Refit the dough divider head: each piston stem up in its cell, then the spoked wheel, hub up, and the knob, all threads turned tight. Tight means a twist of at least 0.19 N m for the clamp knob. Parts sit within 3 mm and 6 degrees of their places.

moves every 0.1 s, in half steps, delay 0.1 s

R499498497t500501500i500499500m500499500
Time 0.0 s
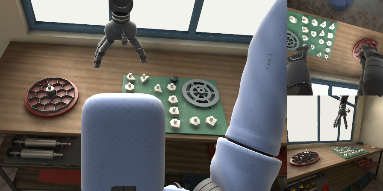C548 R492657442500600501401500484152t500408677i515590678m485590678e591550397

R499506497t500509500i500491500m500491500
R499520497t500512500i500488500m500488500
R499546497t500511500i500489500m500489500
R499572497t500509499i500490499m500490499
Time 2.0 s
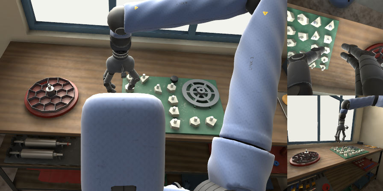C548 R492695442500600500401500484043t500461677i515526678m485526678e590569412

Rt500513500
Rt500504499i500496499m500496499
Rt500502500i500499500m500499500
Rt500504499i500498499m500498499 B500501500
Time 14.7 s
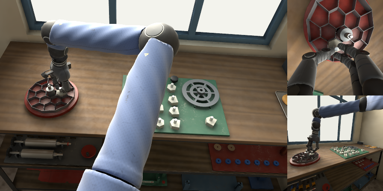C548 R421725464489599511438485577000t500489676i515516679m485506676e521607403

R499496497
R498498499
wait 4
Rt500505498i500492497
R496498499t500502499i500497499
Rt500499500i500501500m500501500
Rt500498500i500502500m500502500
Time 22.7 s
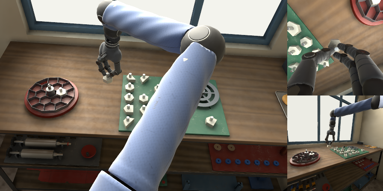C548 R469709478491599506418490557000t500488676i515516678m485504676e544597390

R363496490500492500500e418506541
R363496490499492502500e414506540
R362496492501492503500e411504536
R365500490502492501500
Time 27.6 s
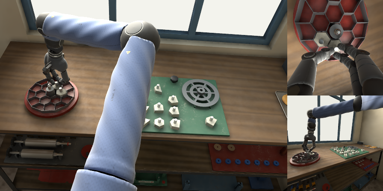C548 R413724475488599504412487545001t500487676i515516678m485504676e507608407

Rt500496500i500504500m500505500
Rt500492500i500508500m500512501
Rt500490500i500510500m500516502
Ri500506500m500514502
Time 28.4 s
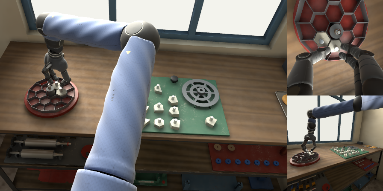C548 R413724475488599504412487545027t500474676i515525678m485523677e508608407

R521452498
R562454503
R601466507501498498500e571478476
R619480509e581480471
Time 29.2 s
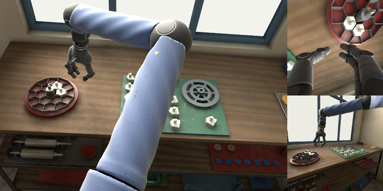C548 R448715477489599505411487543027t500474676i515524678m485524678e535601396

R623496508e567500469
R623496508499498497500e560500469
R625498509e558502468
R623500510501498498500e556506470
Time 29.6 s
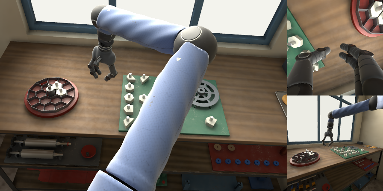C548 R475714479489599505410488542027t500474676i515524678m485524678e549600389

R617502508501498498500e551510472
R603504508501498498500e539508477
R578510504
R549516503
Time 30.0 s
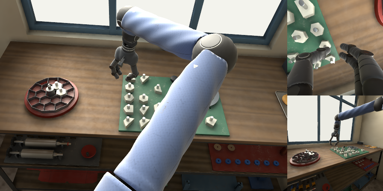C548 R498716481489599505409488541027t500474676i515524678m485524678e559601383

R525518500
hold
hold
hold
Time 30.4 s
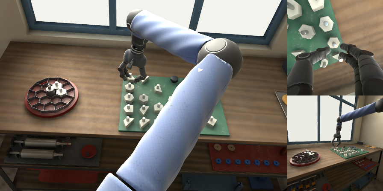C548 R504719482490599505409489541027t500474676i515524678m485524678e560602382

hold
hold
R496496499
hold
hold
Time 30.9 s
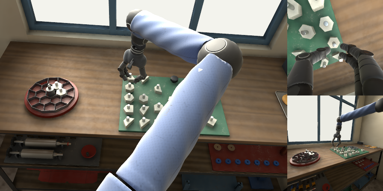C548 R503719482490599505409489541027t500474676i515524678m485524678e560602382

hold
R497510495t500504500i500495500m500496500
R498522493
R499530496500498500500t500504500
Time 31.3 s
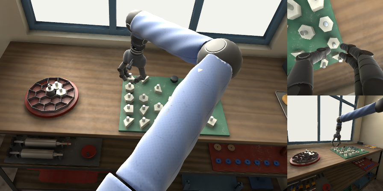C548 R503721481490599505409489541022t500477676i515521678m485522678e560604383

R499528497t500504500i500495500m500496500
R497520497t500504500i500495500m500496500
R497508497t500504500
Rt500504500i500495500m500496500
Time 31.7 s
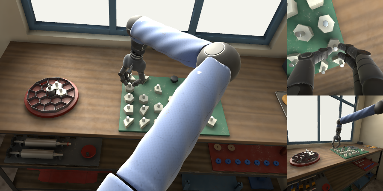C548 R503726481490599505409489540013t500481676i515516678m485517678e561607383

R499498497t500504500i500495500m500496500
Rt500504500i500495500
Rt500499500i500501500m500496500
Rt500499500i500501499m500496500
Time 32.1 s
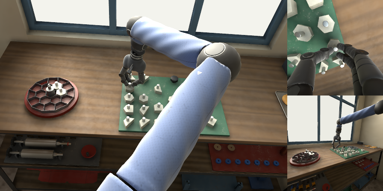C548 R503726481490599505409489540007t500484677i515514679m485514678e561607383

hold
Rm500496500
Rm500496500
Rm500499500
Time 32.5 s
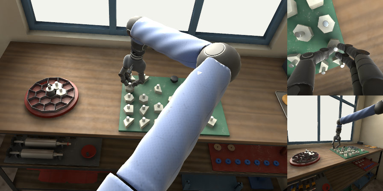C548 R503726481490599505409489540007t500483677i515515678m485509678e561607383

R498492499t500503499i500498500
R498474499t500506498i500496499m500499499e493488502
R494450498t500508497i500494498m500497498e492474498
R482418496500492500500e487458496
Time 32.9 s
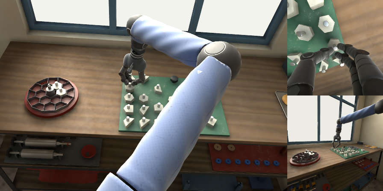C548 R503722481490599505409489540003t500486676i515515678m485508677e560603383

R464398495500484500500i500493498m500497499e475450498
R430402494500478500500e457450509
R400426491498474499500e440460523
R377456490498472499500i500493497m500499500e428476536
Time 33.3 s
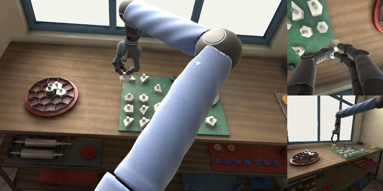C548 R490703480489599504404488526001t500486675i515515678m485505676e553593383

R371478490498472499500e423486538
R367492489500470500500e420492540
R365494488500470500500e418494539
R366496486500470500500e414498540
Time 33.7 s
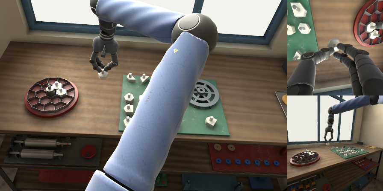C548 R463701478489599501401489505001t500486675i515514678m485505676e537589391

R365496488500468500500e408502538
R365496488500468500500e406500533
R365498488499468502500e400500531
R365498488501470503500e399502528
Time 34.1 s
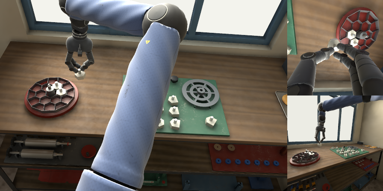C548 R435701476489599498402489482001t500486675i515514678m485505676e516588398

R367502489502472501500e395506525
R370512488502472501500e391514526
R375526489500472500500e393526525
R398548490500476500500e410538524
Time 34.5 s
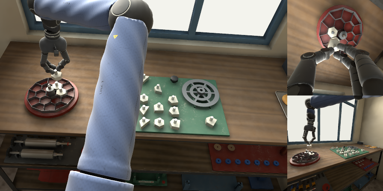C548 R408704474490599496408489463001t500486675i515514678m485505676e494589403

R429564492502482501500e436546522
R464562495501490503500e467542517
R488548498501494503500e488536513
R498524499
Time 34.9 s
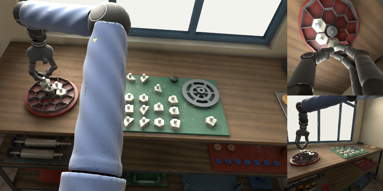C548 R398717474490599494412489454001t500486675i515514678m485505676e485596406

hold
hold
hold
hold
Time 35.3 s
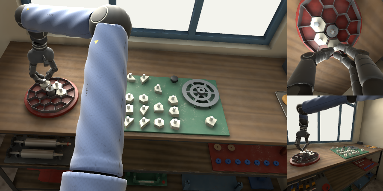C548 R398718474490599495412489454001t500486675i515514678m485505676e486597406

hold
R499500497
R501500498t500504499i500492497
hold
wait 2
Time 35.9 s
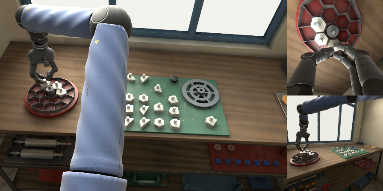C548 R399718474490599495412489454001t500486676i515514678m485505676e486597406

R499496497500498500500
R498494499499494502500
R500496500499494502500
R500504500
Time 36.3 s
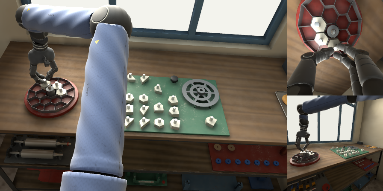C548 R399718474489599494413488451001t500486676i515514678m485505676e486597406

R499508497
R497510497
R497508497
R499510497
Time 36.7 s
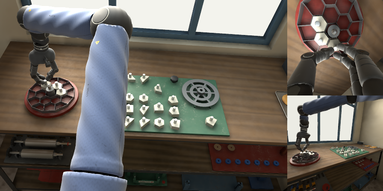C548 R399720474489599494414488451001t500486676i515514678m485505676e486599406

R499510497
R499510497
R498508499
R498506499
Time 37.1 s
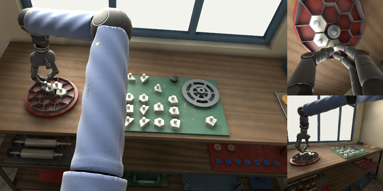C548 R399722474489599494414488451001t500486676i515514678m485505676e486600407

R499504497
hold
hold
hold
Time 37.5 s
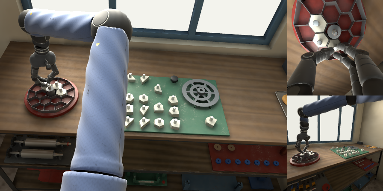C548 R399723474489599494414488451001t500486676i515515678m485505676e486601407

Rt500503499i500495498
Rt500501500i500499500
Rt500498500i500501500m500502500
Rt500497500i500503500m500503500
Rt500496500i500504500m500505500
Rt500492500i500507500m500512501
Rt500491501i500509500m500516502
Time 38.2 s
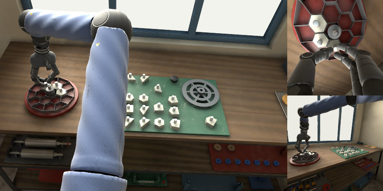C548 R399724474489599494414488451010t500482676i515519678m485510676e486601407

Ri500506500m500514502
Rt500496500i500503500m500509501
Rt500498500
R498486499
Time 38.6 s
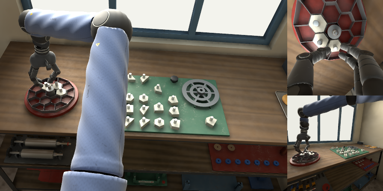C548 R399723474489599494414488451027t500475676i515525678m485523678e486601407

R498464499m500501500
R516444497500498500500
R553440492500494500500e541458484
R592450489500492500500e572458479
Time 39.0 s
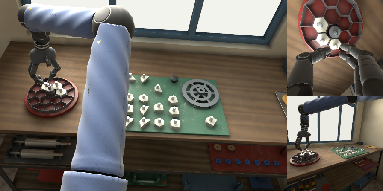C548 R404715473489599494415488449028t500474677i515525678m485524678e491594405

R616468487500490500500e587466477
R626484486500488500500
R626492488498488499500
R626498488499488497500
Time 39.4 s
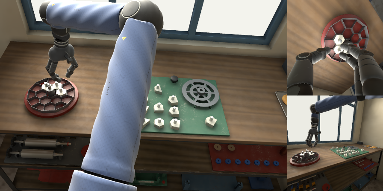C548 R429710471489599494419488443028t500474677i515525678m485524678e512588399

R624498487499488497500e578486473
R624496485499488497500e576484467
R627496484499488497500e574488467
R624498485500488500500e581506469
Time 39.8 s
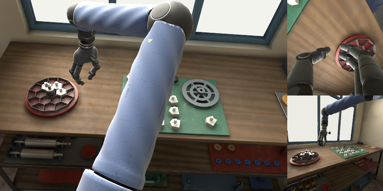C548 R456710468491599493424488436028t500474677i515525678m485524678e529584392

R626496488500488500500e587518471
R626502486499488497500e581522471
R624504487499488497500e581532471
R615510489501490498500
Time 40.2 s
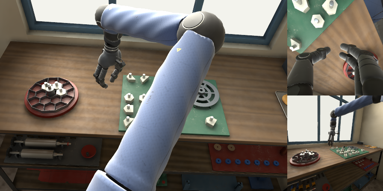C548 R483711466491599492430488429028t500474677i515525678m485524678e548588384

R602520489501492498500
R576526491501494498500
R544534493499496497500
R518528497
